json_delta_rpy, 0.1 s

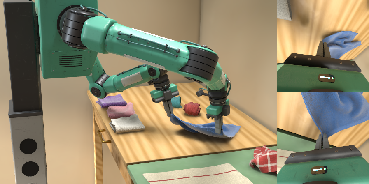R 628 -188 207, 13 6 -99, 79 59 14, 3. L 481 -13 229, 25 -11 -96, 97 8 25, 3. Base. Camera -103 -1572 846, 26 92 -30, 96 -27 0

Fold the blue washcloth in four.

{"right": {"position": {"x": -6.7, "y": -0.2, "z": 5.8}, "rotation": {"roll": 0.2, "pitch": -0.7, "yaw": -1.7}, "grip": 0.04}, "left": {"position": {"x": -2.1, "y": 4.5, "z": 6.2}, "rotation": {"roll": 0.3, "pitch": -0.4, "yaw": 0.1}, "grip": 0.03}}
